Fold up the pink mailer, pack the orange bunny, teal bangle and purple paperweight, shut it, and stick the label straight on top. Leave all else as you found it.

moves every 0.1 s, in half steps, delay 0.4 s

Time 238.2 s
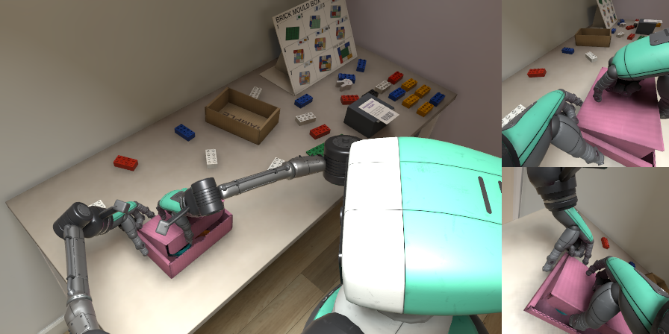C546 R466711403498600501428498569054t514500624i515594625m507543574r490540566l479539560e562667422 L448722404552585492498492400065t515508624i515399625m506457574r490460566l479461559e453669308

Rt504504501i500489502
Rt504502501i500490502
R508500506490500490500t504499501
R518496510479500479500t504498501
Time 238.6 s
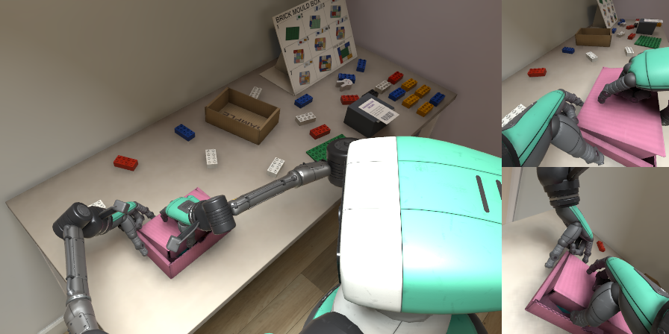C546 R467714402490599508429487569050t515506624i515598624m507543574r490540566l479539560e565669423 L448722404552585492498492400065t515508624i515399625m506457574r490460566l479461559e453669308

R521492513475498471500t503496500i499490502
R518490513473498470500t500499500i498489502
R511496514473494470500i498488502
R506504511475490469500t497499500i498491502e480484497
R506512511480484474500t497504500i500491501m500500499r500500499l500500499
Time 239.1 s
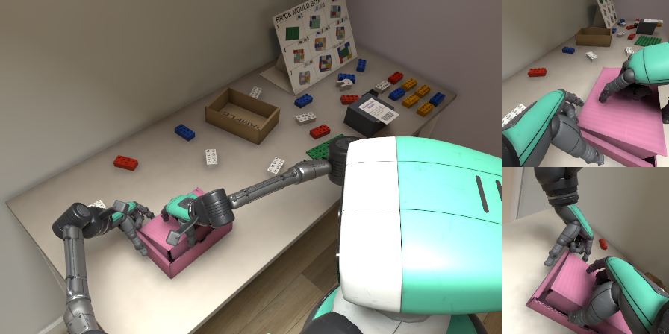C546 R469712402496600502428496569055t518501625i516599625m507543574r490540566l479539560e565668423 L447722404552585492498492400065t515508624i515399625m506456575r490460566l479461559e453669308

R508518511487478481500t497509501i500488502m500500497r500500497l501500497
R510516513493472490500t499514501i501483502
R511512511497466497500t499496499i500501500m500500501r500500501l500500501
R513510510499464499500l500500502
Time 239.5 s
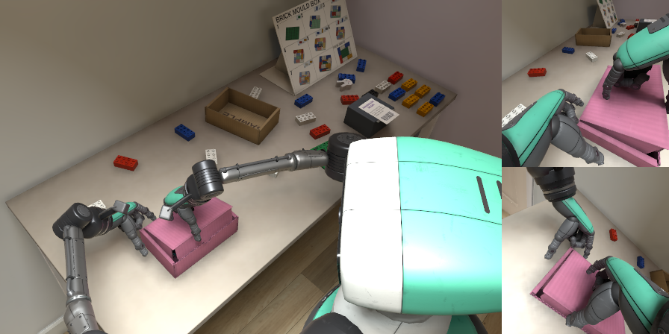C546 R471709404514598486425520564058t519498625i515598625m507543574r490540566l479539560e563665423 L448722404552585492498492400065t515508624i515399625m506456575r490460566l479461559e453669308

R510512510500462497500i499506498
R507512513500462500500i500505498
R504512516500462500500i500505499
R504512516499464501500
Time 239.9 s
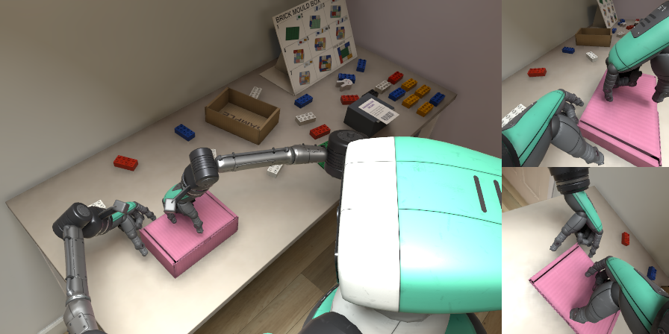C546 R473711407523597487414526544048t516505626i515592626m507543573r490540564l479539558e566665425 L448722404552585492498492400065t515508624i515399625m506456575r490460566l479461559e453669308

R504514516500464503500
R503516514500466506500i501507499
R503516511499472507500
R503516509498480510500i501507499e525506506
